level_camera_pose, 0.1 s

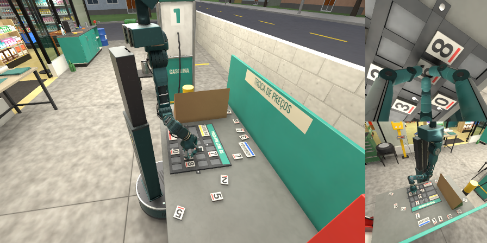R 21 794 706, 1 100 -1, -99 1 -15, 14, tips 0 -17 150, 13 7 150, -13 7 150. Base. Camera 819, -1 60 80, 100 2 0
R505698426501600499401501485014t500500500i500500500m500500500 B500500500

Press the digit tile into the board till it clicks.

R507695426500600500401500485048t500482503i517510503m483510503
